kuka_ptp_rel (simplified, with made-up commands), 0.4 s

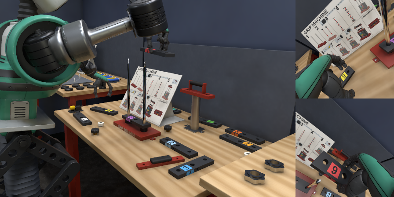R joints 119 30 -87 93 77 -86 63, 550 -47 410, -1 -1 -100, 100 1 -1, 43, tips 15 20 124, 24 78 125, 6 78 125, -10 42 56, -22 42 51. L joints 108 86 -118 124 51 -49 54, 462 322 140, 0 0 -100, -100 -1 0, 64, tips 15 -7 124, 24 -86 125, 6 -87 125, -10 -40 66, -21 -39 59. Torso joints 249. Base. Camera -137 -938 483, 57 78 -25, 81 -58 2

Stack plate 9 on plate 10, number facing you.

R: PTP_REL {A1 0.36, A2 -7.78, A3 -0.63, A4 0.39, A5 -0.55, A6 -1.48, A7 8.26}
R: GRIP(28.3)
R: SET_ring({ring_x -0.2, ring_y 1.2, ring_z -0.3})
L: PTP_REL {A1 0.02, A2 0.01, A3 0.01, A4 0.12, A5 -0.08, A6 -0.10, A7 0.09}
L: GRIP(64.4)
